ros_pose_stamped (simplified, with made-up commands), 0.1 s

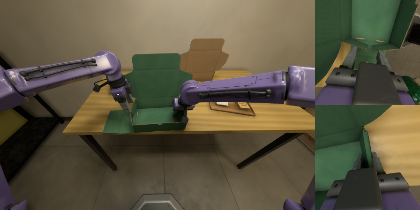R 536 -126 27, 41 4 -91, 5 -100 -2, 30. L 511 132 97, 0 -17 -98, -100 -1 0, 60. Base. Head -1 43. Camera 132 -2 454, 73 -1 -68, -2 -100 0
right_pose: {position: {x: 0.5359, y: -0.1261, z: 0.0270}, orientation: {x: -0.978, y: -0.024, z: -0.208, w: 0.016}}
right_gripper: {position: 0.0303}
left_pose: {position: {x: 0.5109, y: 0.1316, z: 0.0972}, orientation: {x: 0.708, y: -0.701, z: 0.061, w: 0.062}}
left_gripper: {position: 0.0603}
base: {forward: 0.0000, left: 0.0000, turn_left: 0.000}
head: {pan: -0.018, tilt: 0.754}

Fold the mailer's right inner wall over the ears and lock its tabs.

right_pose: {position: {x: 0.5368, y: -0.1286, z: 0.0286}, orientation: {x: -0.978, y: -0.021, z: -0.208, w: 0.005}}
right_gripper: {position: 0.0203}
left_pose: {position: {x: 0.5115, y: 0.1325, z: 0.0973}, orientation: {x: 0.708, y: -0.701, z: 0.060, w: 0.062}}
